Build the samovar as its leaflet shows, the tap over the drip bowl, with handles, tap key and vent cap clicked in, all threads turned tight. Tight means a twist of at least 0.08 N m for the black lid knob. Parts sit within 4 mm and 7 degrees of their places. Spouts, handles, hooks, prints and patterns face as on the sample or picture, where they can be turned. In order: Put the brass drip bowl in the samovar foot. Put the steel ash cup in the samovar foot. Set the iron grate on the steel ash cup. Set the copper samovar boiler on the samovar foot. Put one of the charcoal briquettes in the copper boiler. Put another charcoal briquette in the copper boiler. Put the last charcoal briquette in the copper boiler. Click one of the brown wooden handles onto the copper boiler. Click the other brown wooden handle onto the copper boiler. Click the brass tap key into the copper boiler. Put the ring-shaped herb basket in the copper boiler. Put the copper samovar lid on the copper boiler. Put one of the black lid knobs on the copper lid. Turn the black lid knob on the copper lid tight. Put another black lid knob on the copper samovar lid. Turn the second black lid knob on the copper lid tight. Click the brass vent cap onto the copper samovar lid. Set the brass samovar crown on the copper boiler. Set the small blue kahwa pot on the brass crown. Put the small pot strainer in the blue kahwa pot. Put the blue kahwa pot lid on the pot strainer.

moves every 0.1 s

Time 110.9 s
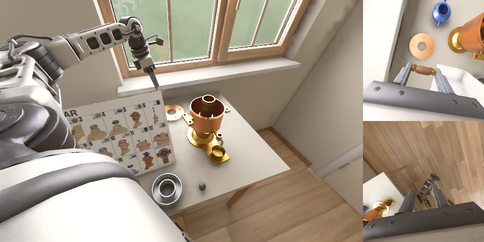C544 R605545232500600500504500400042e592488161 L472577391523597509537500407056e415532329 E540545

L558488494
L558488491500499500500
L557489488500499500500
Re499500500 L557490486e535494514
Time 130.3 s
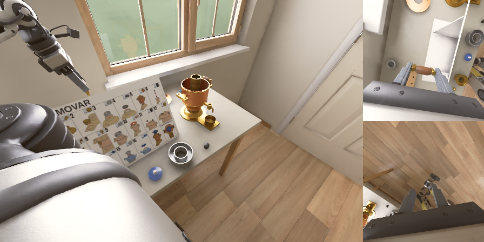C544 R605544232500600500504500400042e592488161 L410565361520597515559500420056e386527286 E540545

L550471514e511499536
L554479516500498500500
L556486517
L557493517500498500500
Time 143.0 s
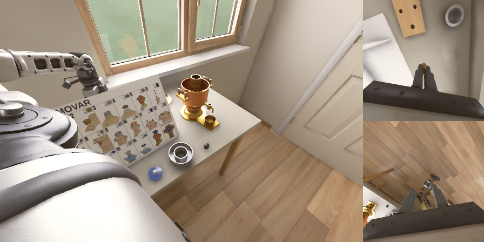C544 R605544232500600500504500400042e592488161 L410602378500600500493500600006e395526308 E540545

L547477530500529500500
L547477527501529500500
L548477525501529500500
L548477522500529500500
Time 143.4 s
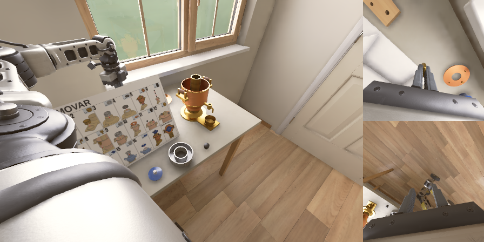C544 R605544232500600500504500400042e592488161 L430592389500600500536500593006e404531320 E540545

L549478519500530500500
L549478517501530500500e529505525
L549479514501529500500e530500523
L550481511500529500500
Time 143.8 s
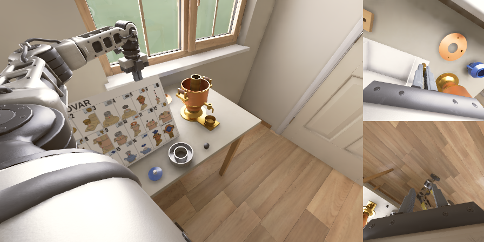C544 R605544232500600500504500400042e592487161 L452582396500600500573500568006e417534331 E540545

L550482508500530500500
L551482506500530499500
L551482503500529500500
L552482500501529500500
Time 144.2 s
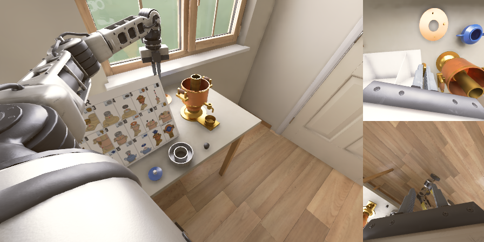C544 R605544232500600500504500400042e592488161 L474575398500600500595500530006e432533338 E540545

L552482497501530500500
L553482495500530500500
L553482492500529500500
L554482490500529499500
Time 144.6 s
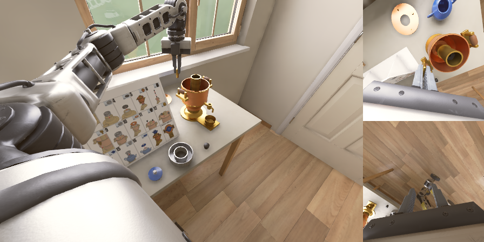C544 R605544232500600500504500400042e592488161 L497567395500600500599500486006e448530342 E540545

L554485487500530499500
L554491484501530500500
L553502482501529500500
L551513481500527500500
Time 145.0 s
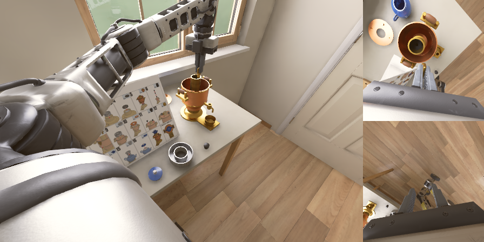C544 R605544232500600500504500400042e592488161 L520565388501600500583500444006e465527343 E540545

L544524482500523500500
L534531485500518500500
L521537490500511499500
L510541495500505499500
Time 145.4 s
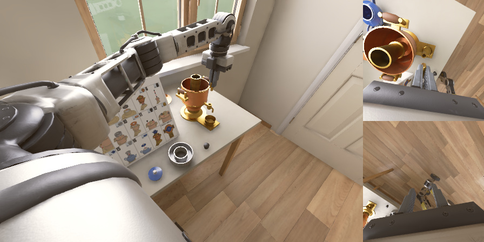C544 R605544232500600500504500400042e591488161 L533577383500600500569500427006e474533341 E540545

L503538499
L500530500
L500520500
L500512500
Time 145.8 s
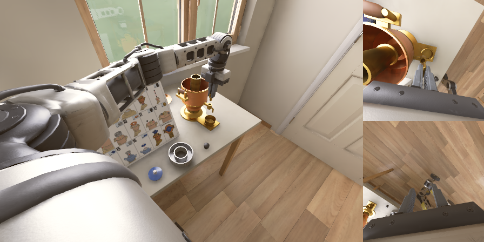C544 R605544232500600500504500400042e592488161 L533590382501600500568499426006e474539341 E540545

L500505500
hold
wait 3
L500501501
L500503501
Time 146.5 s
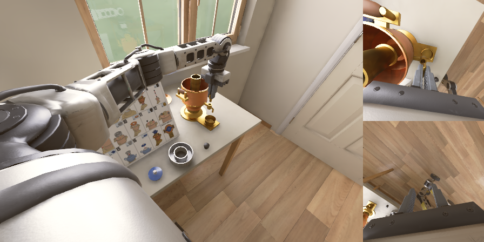C544 R605544232500600500504500400042e592488161 L533592382501600500568499426006e474539341 E540545

L500505501
L500505501
L500505501
L500505501
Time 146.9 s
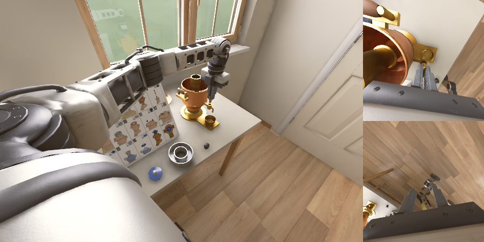C544 R605544232500600500504500400042e592488161 L533594383501600500568499426006e474540341 E540545

L500506500
L500506500
L500505500
L500505500
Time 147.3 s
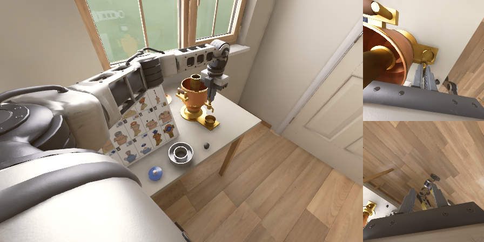C544 R605544232500600500504500400042e592488161 L533596383501600500568499427006e474541340 E540545

L501505500
L500505500
L500506500
L500506500
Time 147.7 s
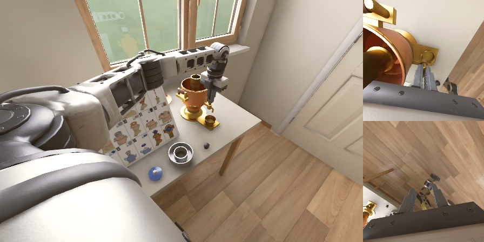C544 R605544232500600500504500400042e592488161 L533599383501600500568499427006e475542340 E540545

L500505500
L500504500
L500503500
hold
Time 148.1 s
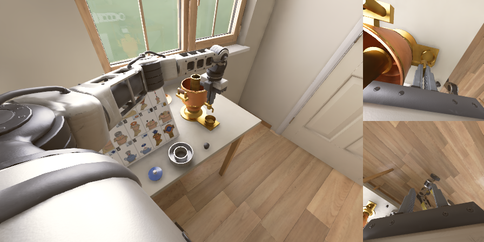C544 R605544232500600500504500400042e592488161 L533600383501600500568499427006e475543340 E540545

hold
L500502501
hold
L499503501
L499504501
hold
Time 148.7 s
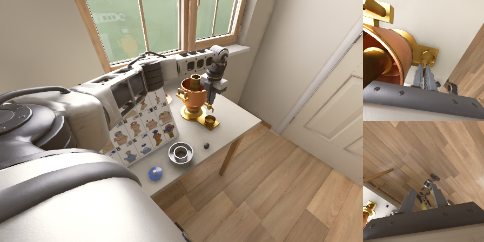C544 R605544232500600500504500400042e592488161 L534601383501600500568499426006e475543340 E540545

hold
L499501501
L500499501
hold
hold
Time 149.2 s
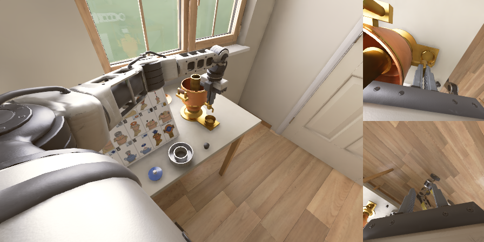C544 R605544232500600500504500400042e592488161 L534601383501600500568499426006e475543340 E540545

L500499500500500500512
hold
hold
L500500500
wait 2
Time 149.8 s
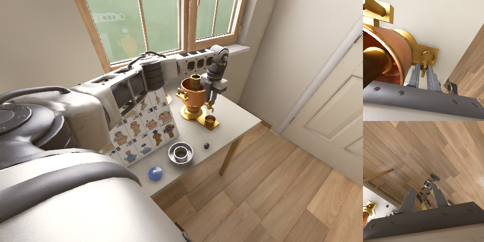C544 R605544232500600500504500400042e592488161 L533600383501600500568499426018e475543340 E540545

hold
L500495500
L500488500
L500476500
L500467499500500500503
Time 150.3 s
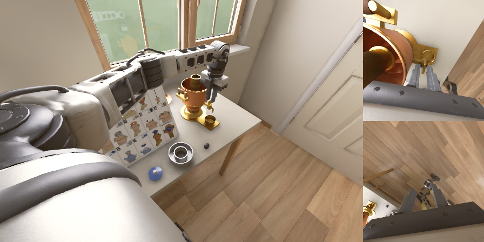C544 R605544232500600500504500400042e592488161 L533595383501600500568499426018e475541340 E540545

L499461498
L497461495500502501509
L492470487499505501500
L485482478498508502518
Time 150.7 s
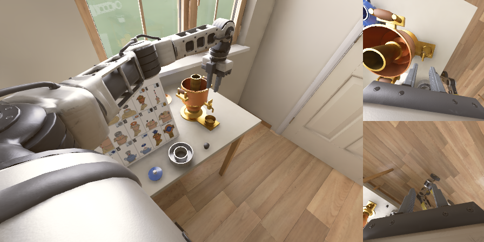C544 R605544232500600500504500400042e592488161 L532580380500600500565500424030e471534342 E540545

L478497467498511503500
L473509458497514504516
L470522454497516505500
L471532455497516505504
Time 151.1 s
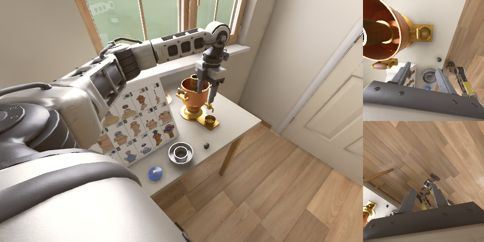C544 R605544232500600500504500400042e592488161 L523581366495600497552500414064e456537343 E540545

L472539457497515504500
L473541458497515504500
L473541458498515505500
L474540460498514505500
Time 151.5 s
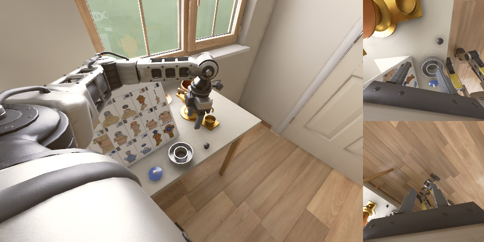C544 R605544232500600500504500400042e592488161 L509599345487599497528500404068e444544341 E540545

L476537464499512504500
L479532469499511503500
L484527476499509502500
L489522483499506502500
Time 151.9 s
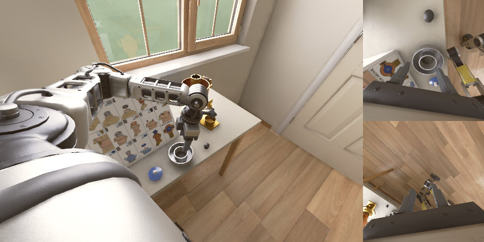C544 R605544232500600500504500400042e592488161 L500613332482598498512500401068e439549338 E540545

L493516490500504502500
L497510494
L499505497
hold
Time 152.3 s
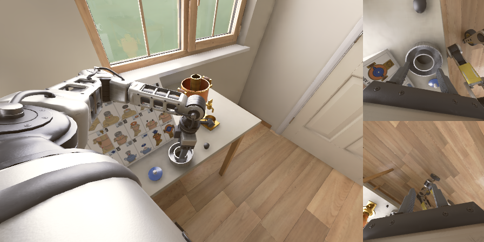C544 R605544232500600500504500400042e592488161 L498618328480598499508500400068e439551338 E540545

hold
hold
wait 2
L499505501
L498512501e500500500
